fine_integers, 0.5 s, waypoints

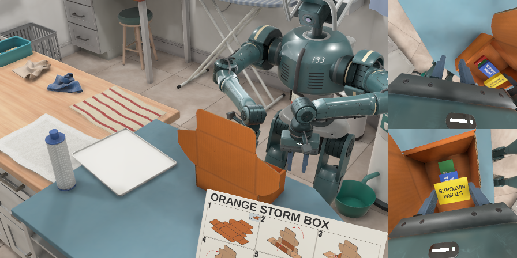R 533 -2 117, -1 -28 -96, -100 0 1, 73. L 517 212 172, 0 -1 -100, 45 -89 1, 32. Base. Camera 1574 720 1086, -63 -55 -55, -64 77 -4
53342,-186,11705,20626,-20667,2918,7274,51733,21179,17205,30496,7239,22,3216,0,0,0

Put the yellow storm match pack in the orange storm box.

54033,-391,7505,20652,-20657,2931,7003,51749,21187,17222,30490,7241,18,3216,5,-16,-6
